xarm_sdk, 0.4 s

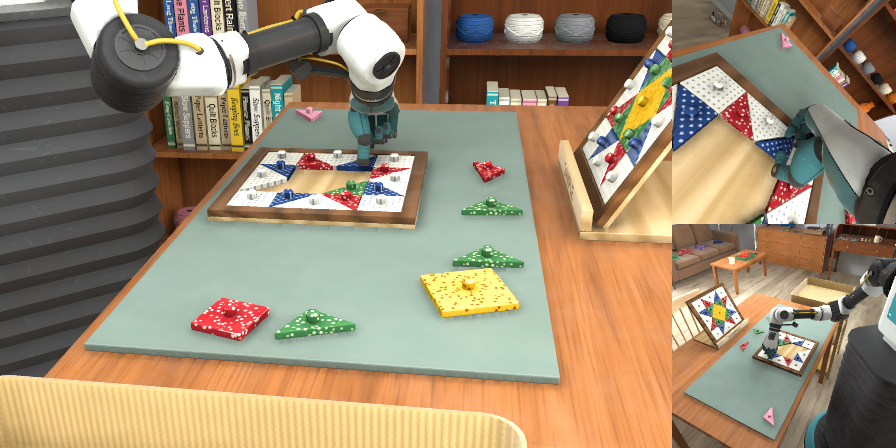R 416 -327 23, 0 0 -100, 54 84 0, 12, tips 18 28 107, 17 68 108, 6 43 73, -10 40 64, -22 39 57. Base. Camera -206 -1314 414, 46 80 -39, 86 -51 -3
arm.set_servo_cartesian([416.0, -327.5, 22.7, -180.0, 0.0, 147.0])
arm.set_gripper_position(108)
arm.move_thumb(17.7, 28.2, 106.7)
arm.move_index(17.2, 67.5, 107.6)
arm.move_middle(6.3, 43.4, 72.9)
arm.move_ring(-9.6, 40.4, 64.3)
arm.move_little(-21.6, 38.5, 57.0)
base.move(0.0, 0.0, 0.0)

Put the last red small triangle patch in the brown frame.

arm.set_servo_cartesian([441.2, -349.5, 52.1, -180.0, -0.1, 137.8])
arm.set_gripper_position(99)
arm.move_thumb(17.6, 28.4, 106.7)
arm.move_index(17.2, 65.4, 107.6)
arm.move_middle(6.3, 43.4, 73.9)
arm.move_ring(-9.6, 40.3, 65.2)
arm.move_little(-20.8, 38.6, 58.1)
base.move(0.0, -0.2, 0.0)
